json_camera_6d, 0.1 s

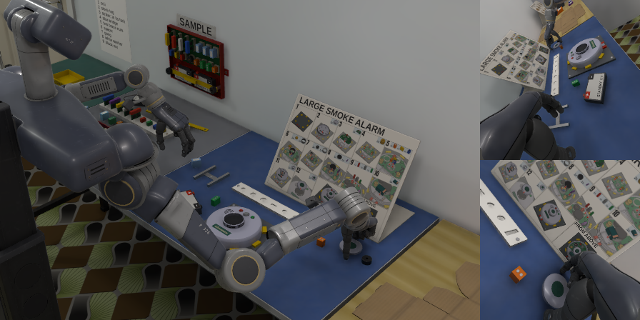R 287 219 1638, 1 84 54, 42 -50 76, 46, tips 14 5 125, 15 89 125, 7 44 74, -10 40 66, -21 39 60. L -195 -33 1863, 0 85 53, -92 -20 34, 60, tips 15 -9 124, 24 -84 126, 6 -85 126, -10 -40 66, -21 -39 59. Base. Camera 1070, -1 -85 -53
{"right": {"position": [0.287, 0.219, 1.638], "rotation": [-0.909, -0.215, 0.356, 0.416, -0.496, 0.762], "gripper": 0.046, "thumb": [0.014, 0.005, 0.125], "index": [0.015, 0.089, 0.125], "middle": [0.007, 0.044, 0.074], "ring": [-0.010, 0.040, 0.066], "little": [-0.021, 0.039, 0.060]}, "left": {"position": [-0.195, -0.033, 1.863], "rotation": [-0.393, 0.487, -0.780, -0.919, -0.204, 0.336], "gripper": 0.060, "thumb": [0.015, -0.009, 0.124], "index": [0.024, -0.084, 0.126], "middle": [0.006, -0.085, 0.126], "ring": [-0.010, -0.040, 0.066], "little": [-0.021, -0.039, 0.059]}, "base": [0.000, 0.000, 0.000]}

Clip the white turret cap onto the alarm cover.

{"right": {"position": [0.288, 0.221, 1.639], "rotation": [-0.909, -0.216, 0.356, 0.416, -0.496, 0.762], "gripper": 0.040, "thumb": [0.016, 0.012, 0.125], "index": [0.015, 0.079, 0.125], "middle": [0.007, 0.044, 0.073], "ring": [-0.010, 0.040, 0.066], "little": [-0.021, 0.039, 0.060]}, "left": {"position": [-0.195, -0.033, 1.864], "rotation": [-0.393, 0.487, -0.780, -0.919, -0.204, 0.336], "gripper": 0.060, "thumb": [0.015, -0.010, 0.124], "index": [0.024, -0.084, 0.126], "middle": [0.006, -0.085, 0.126], "ring": [-0.010, -0.040, 0.066], "little": [-0.020, -0.039, 0.060]}, "base": [0.000, 0.000, 0.000]}
